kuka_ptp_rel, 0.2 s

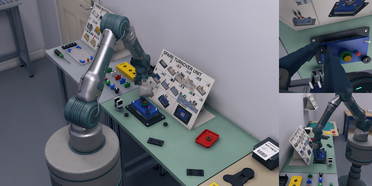R joints -13 40 108 -1 32 -127, 543 118 926, 0 -1 -100, -64 -77 1, 23. Torso joints 260. Base. Camera -745 -1081 2218, 59 56 -58, 68 -74 -2

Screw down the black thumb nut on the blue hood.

PTP_REL {A1 -0.57, A2 -0.11, A3 0.30, A4 -0.37, A5 -0.12, A6 26.66}
GRIP(0.4)
